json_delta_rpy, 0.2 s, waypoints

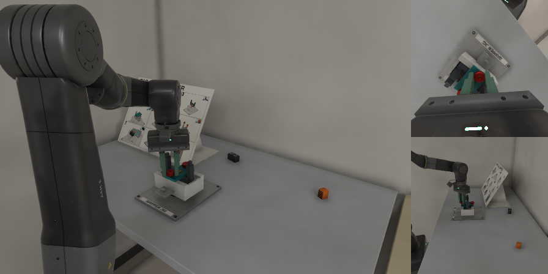R 452 67 894, 0 0 -100, -54 84 0, 24. Base. Camera -154 -327 1284, 84 39 -37, 42 -91 0

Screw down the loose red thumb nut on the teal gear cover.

{"arm": {"position": {"x": 0.2, "y": -0.6, "z": 0.7}, "rotation": {"roll": -0.2, "pitch": -0.4, "yaw": -0.5}, "grip": 0.36}}
